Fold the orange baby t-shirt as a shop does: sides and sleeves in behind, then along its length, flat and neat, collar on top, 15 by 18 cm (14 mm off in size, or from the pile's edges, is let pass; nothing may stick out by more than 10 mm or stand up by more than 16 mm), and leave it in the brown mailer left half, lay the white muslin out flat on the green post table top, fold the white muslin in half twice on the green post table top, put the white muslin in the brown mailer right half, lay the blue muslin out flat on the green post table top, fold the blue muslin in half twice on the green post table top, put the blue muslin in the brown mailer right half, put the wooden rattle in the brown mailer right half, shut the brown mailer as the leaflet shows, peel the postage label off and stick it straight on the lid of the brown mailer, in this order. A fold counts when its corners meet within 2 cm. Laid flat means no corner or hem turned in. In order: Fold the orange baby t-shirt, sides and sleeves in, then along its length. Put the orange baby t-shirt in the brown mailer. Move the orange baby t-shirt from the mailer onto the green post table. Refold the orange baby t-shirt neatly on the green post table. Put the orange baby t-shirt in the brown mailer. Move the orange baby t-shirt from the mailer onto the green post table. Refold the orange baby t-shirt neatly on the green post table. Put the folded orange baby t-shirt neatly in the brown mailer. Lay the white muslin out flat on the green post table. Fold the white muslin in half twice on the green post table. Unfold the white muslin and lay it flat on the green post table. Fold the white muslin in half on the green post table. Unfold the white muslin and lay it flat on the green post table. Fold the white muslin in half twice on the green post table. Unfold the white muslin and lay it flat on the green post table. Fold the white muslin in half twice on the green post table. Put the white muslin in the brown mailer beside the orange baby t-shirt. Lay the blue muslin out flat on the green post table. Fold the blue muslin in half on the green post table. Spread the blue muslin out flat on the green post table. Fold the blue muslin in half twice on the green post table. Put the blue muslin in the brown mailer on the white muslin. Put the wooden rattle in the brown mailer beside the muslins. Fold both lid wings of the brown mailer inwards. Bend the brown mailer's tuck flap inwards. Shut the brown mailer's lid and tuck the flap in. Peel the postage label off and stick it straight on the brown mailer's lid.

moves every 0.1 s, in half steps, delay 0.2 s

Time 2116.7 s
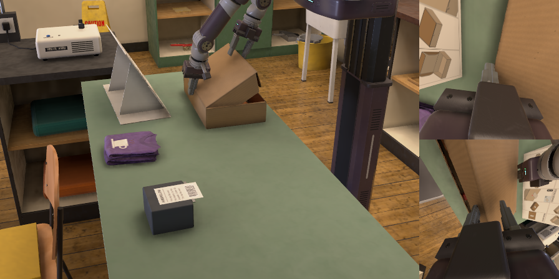C528 R526659722462592490411460476047e555538734 L482690707476595522595518525000e543585691

R495480497499500494500
R498480498501502494500
R502484500501502494500
R506486499501500494503
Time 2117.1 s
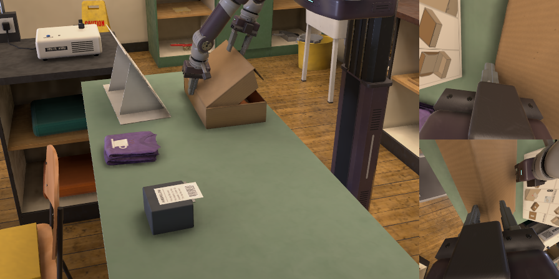C528 R526655722467594491409465476047e554533735 L482690707476595522595518525000e543585691

R506486501
R509486502
R509486502
R507488503
